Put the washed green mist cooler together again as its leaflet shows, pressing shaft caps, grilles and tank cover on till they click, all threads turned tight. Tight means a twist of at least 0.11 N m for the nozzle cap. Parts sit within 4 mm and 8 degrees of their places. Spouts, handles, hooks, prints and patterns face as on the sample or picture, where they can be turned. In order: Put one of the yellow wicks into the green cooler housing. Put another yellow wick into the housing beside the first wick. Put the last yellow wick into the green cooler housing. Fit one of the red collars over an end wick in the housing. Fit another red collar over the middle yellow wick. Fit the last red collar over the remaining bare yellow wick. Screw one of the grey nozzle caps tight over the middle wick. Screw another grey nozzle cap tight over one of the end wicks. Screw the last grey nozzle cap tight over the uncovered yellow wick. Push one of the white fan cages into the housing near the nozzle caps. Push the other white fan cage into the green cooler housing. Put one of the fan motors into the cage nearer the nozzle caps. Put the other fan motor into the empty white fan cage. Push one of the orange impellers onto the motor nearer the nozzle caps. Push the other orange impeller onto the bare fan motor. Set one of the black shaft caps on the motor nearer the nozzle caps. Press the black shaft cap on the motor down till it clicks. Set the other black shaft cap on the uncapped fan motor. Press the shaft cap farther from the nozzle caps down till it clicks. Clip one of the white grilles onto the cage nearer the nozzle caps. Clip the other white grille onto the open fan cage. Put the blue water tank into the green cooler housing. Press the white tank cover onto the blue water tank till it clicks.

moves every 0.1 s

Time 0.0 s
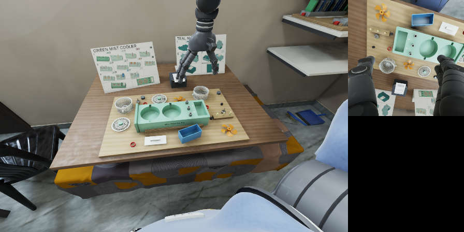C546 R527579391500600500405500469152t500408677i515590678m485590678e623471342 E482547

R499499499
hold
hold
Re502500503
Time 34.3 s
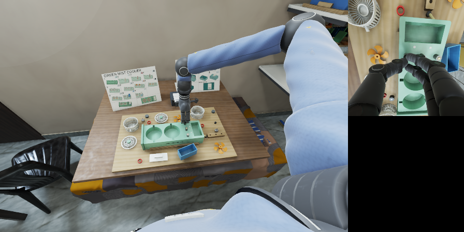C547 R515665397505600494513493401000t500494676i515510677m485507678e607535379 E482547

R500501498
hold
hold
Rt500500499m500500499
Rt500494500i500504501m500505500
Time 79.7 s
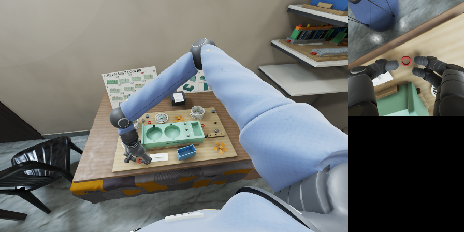C547 R448691338501600500408501538032t500472659i515527661m485526661e530558390 E482547

R499509498
R499505499
R499502499
hold
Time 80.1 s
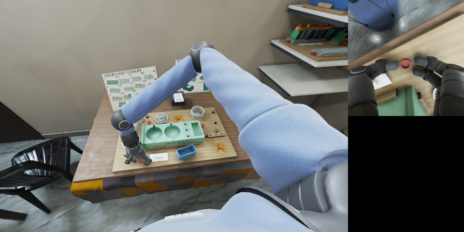C547 R448694338500600500408500538032t500472659i515526660m485526660e530560390 E482547

Rm500501500
hold
Rt500505500i500496500m500496500
Ri500495500m500495500
Rt500505500i500495500m500495500
Rt500503500i500495500m500495500
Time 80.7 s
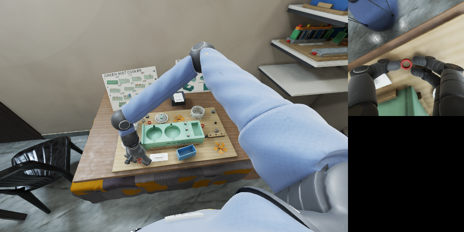C547 R448694338500600500408500538023t500477659i515523660m485522660e530560390 E482547

Rt500502500i500495500m500495500
Rt500503500i500495500m500495500
Rt500503500i500495500m500495500
Rt500499500i500499500m500499500
Rt500501499i500499499m500499499
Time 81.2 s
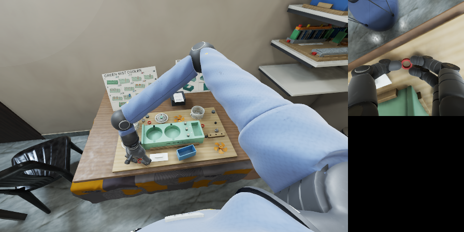C547 R448694338500600500408500538018t500478659i515518661m485518661e530560390 E482547

Rt500502498i500498498m500498498
R500499499
R500494499t500503499i500497499m500497499e500494500
R500487499
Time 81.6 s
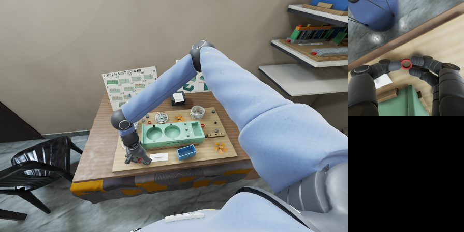C547 R448692338500600500408500538016t500479658i515518660m485517660e529559390 E482547

R502476500501498500500
R505467502501494501500
R513463505500489501500e522468503
R523464510500485501500e533466503
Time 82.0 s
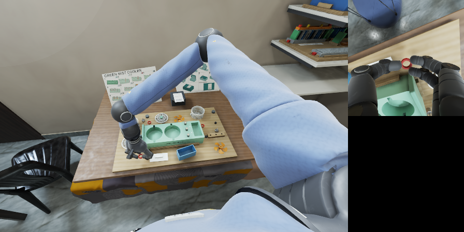C547 R453679340499600501404499527016t500479658i515518660m485517660e535549391 E482547

R530470513500483501500
R534478515500482501500
R537484516500481501500
R538488517500481501500
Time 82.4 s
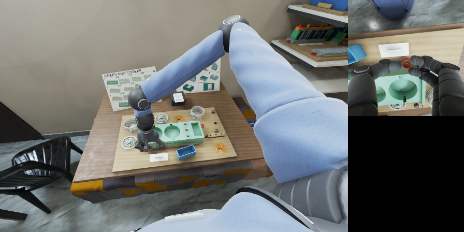C547 R468670348496600500400496499016t500479658i515518660m485517660e555539391 E482547

R539492517500482501500e554490495
R539495517501482501500
R539496518501482501500
R540498517500482500500
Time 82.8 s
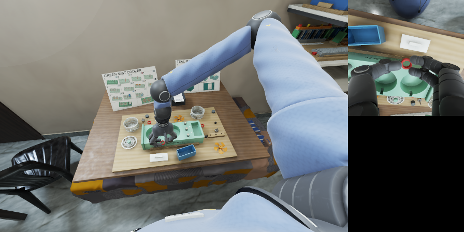C547 R485668356494600500404494472016t500479658i515518660m485517660e579535388 E482547

R539499518499482500500e554497487
R539499518499482501500e554498484
R540499518500482501500e556498482
R540499517500482501500e552499481
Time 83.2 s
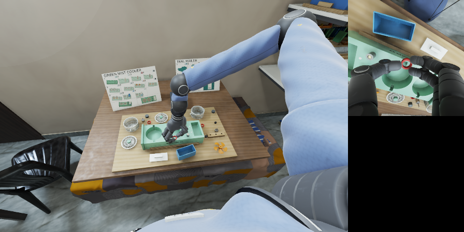C547 R502668364492600497416492447016t500479658i515518660m485517660e601534382 E482547

R538499517500484501500e548500480
R536499516500487500500e543501481
R531501513500491500500e534502483
R524500511500495500500e526501486
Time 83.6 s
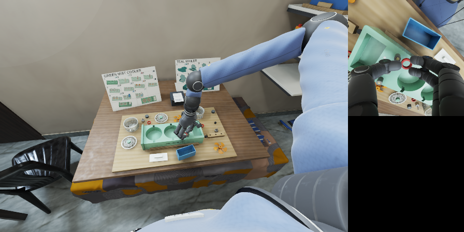C547 R517669371491599495426490433016t500479658i515518660m485517660e619534374 E482547

R516500507
R510500504
R504500501
hold
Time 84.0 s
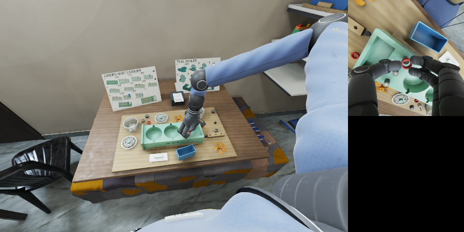C547 R521669373492600495426490433016t500479658i515518660m485517660e624535371 E482547

hold
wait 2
R499502499500500499500
R499505499499500498500
R499506499
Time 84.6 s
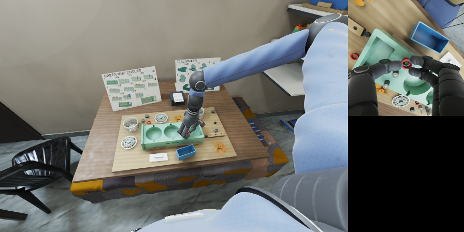C547 R521671373493600494426491433016t500479658i515518660m485517660e622535372 E482547

R499504499
R500502498
hold
hold
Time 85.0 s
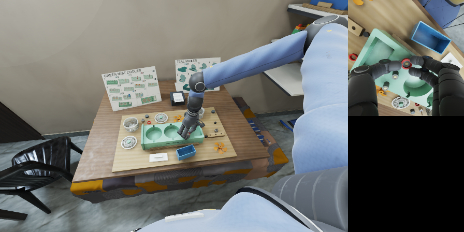C547 R521672372493600494426491433016t500479658i515518660m485517660e622536372 E482547

R499503499t500501500m500498499
R499506499e505514499
R500507499e507519498
R500506499e507516498
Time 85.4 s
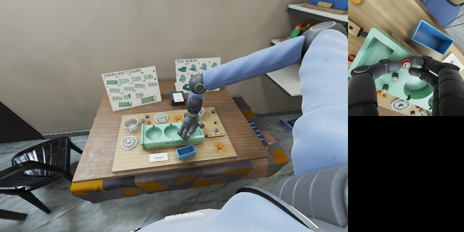C547 R521674373493600494426491433016t500479659i515518660m485517660e623540372 E482547

R500503499
hold
R499499498
hold
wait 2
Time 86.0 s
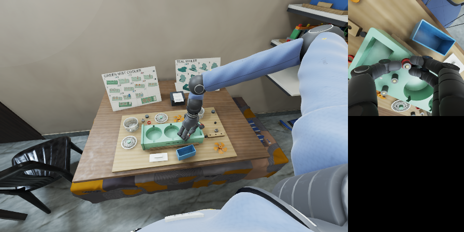C547 R521676373493600494426491433016t500479659i515518660m485517660e623542372 E482547

Ri500499499m500499499
Rt500499500i500500501m500499500
Rt500498500i500502500m500502500
Rt500497500i500503500m500503500
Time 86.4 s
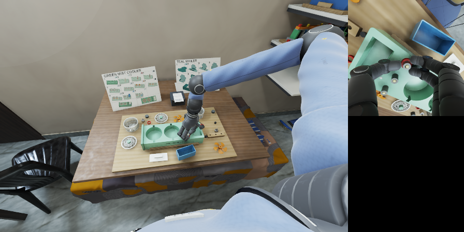C547 R521676372494600494426491433018t500477659i515519660m485518660e623542372 E482547

Rt500496500i500504500m500505500
Rt500494500i500508500m500508500
Rt500494501i500506500
Rt500495501
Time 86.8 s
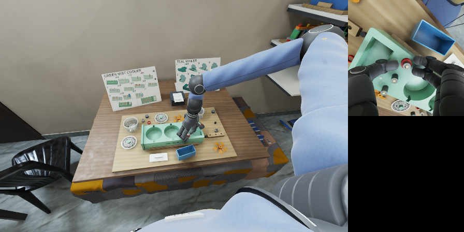C547 R521676373494600494426491433031t500472659i515526660m485525660e623542372 E482547

Rt500497500
hold
R500496499
R500491499
R499486499t500502501
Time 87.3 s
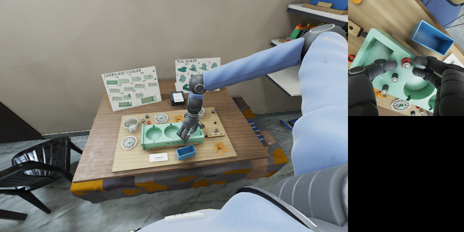C547 R521674372493600494426491433034t500469658i515526660m485526660e623541372 E482547

R499482499t500502500
R501484501500499500500t500502500
R504488504500497500500
R508494508500493499500
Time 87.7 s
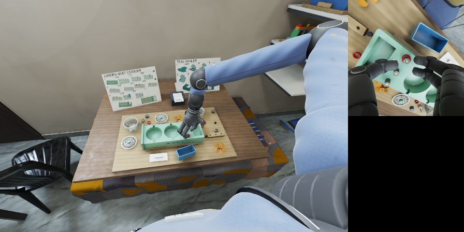C547 R522668374493600494428491431032t500471659i515526660m485526660e626538370 E482547

R511497512501487499500
R511498513501484499500e504495497
R511499512501482499500e502495498
R509499511501482499500e503497498
